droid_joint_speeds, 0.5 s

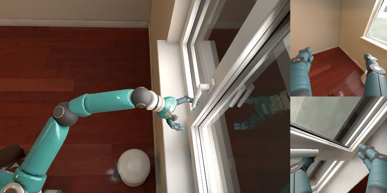R joints 107 45 88 66 78 54 -37, 311 -852 1262, -6 -81 -58, -61 49 -63, 103, tips 0 -63 145, 12 58 147, -12 58 147. L joints 52 84 37 128 -76 87 -56, 318 261 1394, 81 -51 -29, -53 -85 0, 126, tips 0 75 145, 12 -74 147, -12 -74 147. Torso joints 486. Camera -25 -630 2098, 45 -6 -89, -3 -100 5

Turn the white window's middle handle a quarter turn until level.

[-0.02, 0.05, -0.16, -0.02, -0.22, 0.07, -0.27, 0.25, 0.000, 0.004, 0.000, 0.000, 0.000, 0.000, 0.000, 0.000, 0.000, -0.01, -0.01, 0.00, 0.00, 0.00, 0.00, -0.01, 0.00, 0.000, 0.000, 0.000, 0.000, 0.000, 0.000, 0.000, 0.000, 0.000, 0.001]
